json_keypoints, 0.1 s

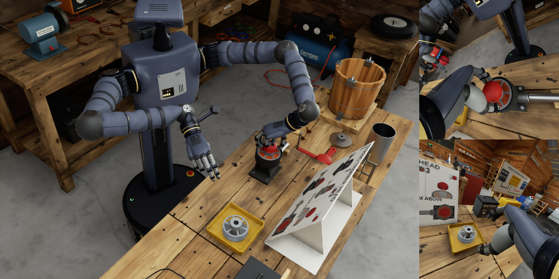R 570 -92 1051, 48 14 -86, 84 -37 41, 75, tips 15 2 124, 24 91 126, 6 92 126, -10 40 66, -21 39 60. L 534 196 1001, 0 0 -100, 68 73 0, 59, tips 15 -10 125, 24 -84 125, 7 -84 126, -10 -40 66, -21 -39 60. Base. Camera 1269 -580 1971, -61 41 -67, 54 84 3
{"right": {"points": [512.0, -108.8, 1154.3, 530.4, -75.0, 1031.2, 609.5, -109.9, 1069.9], "thumb": [14.8, 1.8, 124.3], "index": [24.0, 91.1, 125.5], "middle": [5.8, 92.0, 125.6], "ring": [-9.9, 40.1, 66.1], "little": [-21.0, 38.9, 59.6]}, "left": {"points": [534.7, 195.3, 1120.6, 561.4, 224.8, 1000.7, 507.5, 167.0, 1000.5], "thumb": [15.3, -9.7, 124.5], "index": [23.7, -83.6, 125.3], "middle": [6.6, -83.8, 125.6], "ring": [-9.9, -40.4, 65.9], "little": [-21.4, -39.3, 59.6]}, "base": [0.0, 0.0, 0.000]}

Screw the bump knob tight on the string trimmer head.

{"right": {"points": [511.8, -108.8, 1154.3, 530.2, -74.9, 1031.2, 609.4, -109.9, 1070.0], "thumb": [14.9, 1.9, 124.4], "index": [23.9, 91.3, 125.5], "middle": [5.8, 91.9, 125.6], "ring": [-10.0, 40.4, 65.5], "little": [-20.8, 38.8, 59.6]}, "left": {"points": [533.1, 196.0, 1120.6, 544.7, 233.6, 1000.8, 522.5, 158.9, 1000.5], "thumb": [15.3, -10.7, 124.5], "index": [23.7, -82.7, 125.3], "middle": [6.6, -82.8, 125.6], "ring": [-9.9, -40.4, 65.7], "little": [-20.8, -39.3, 59.1]}}
